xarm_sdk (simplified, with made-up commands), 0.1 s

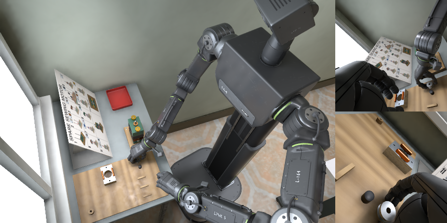R 447 -156 21, 0 0 -100, 98 -18 0, 34, tips 13 16 105, 20 63 106, 6 63 105, -8 34 56, -18 33 49. L 441 66 255, 7 -29 -96, -24 92 -29, 19, tips 12 -24 104, 20 -55 105, 5 -55 105, -8 -34 56, -18 -33 50. Base. Camera 661 303 1220, -34 -44 -83, -85 52 8
right.set_servo_cartesian([446.8, -155.9, 21.2, 179.9, 0.1, 79.4])
right.set_gripper_position(362)
right.move_thumb(13.1, 15.9, 104.6)
right.move_index(20.2, 63.0, 105.6)
right.move_middle(5.6, 62.5, 105.4)
right.move_ring(-8.1, 34.0, 55.8)
right.move_little(-18.3, 33.0, 49.3)
left.set_servo_cartesian([441.5, 65.6, 255.5, -162.9, -0.3, -165.3])
left.set_gripper_position(200)
left.move_thumb(12.3, -23.6, 104.2)
left.move_index(19.8, -55.3, 105.2)
left.move_middle(5.4, -55.1, 105.3)
left.move_ring(-8.2, -33.8, 55.5)
left.move_little(-17.9, -32.9, 50.5)
base.move(0.0, 0.0, 0.0)

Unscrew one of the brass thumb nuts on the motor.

right.set_servo_cartesian([447.1, -156.7, 41.5, 180.0, 0.1, 79.3])
right.move_thumb(12.9, 16.1, 104.6)
right.move_index(20.2, 63.2, 105.6)
right.move_middle(5.6, 62.7, 105.4)
right.move_ring(-8.1, 34.0, 55.9)
right.move_little(-18.2, 33.1, 49.4)
left.set_servo_cartesian([441.6, 65.4, 255.4, -162.9, -0.2, -165.3])
left.set_gripper_position(203)
left.move_thumb(12.3, -23.4, 104.2)
left.move_index(20.2, -55.4, 104.9)
left.move_middle(5.4, -55.3, 105.0)
left.move_little(-17.7, -32.9, 50.6)
